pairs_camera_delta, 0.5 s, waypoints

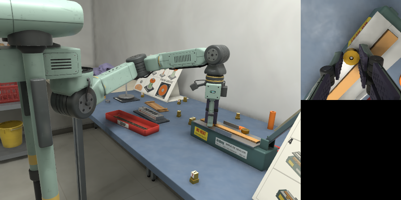R 228 77 865, -2 96 27, 32 -25 91, 26. Base. Camera 1246, 2 -96 -27

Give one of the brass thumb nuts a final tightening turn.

position x=+0 y=-19 z=-5 rotation rx=+0.1 ry=-2.4 rz=-0.7 grip=+51 | base forward=+0 left=+0 turn_left=+0.0
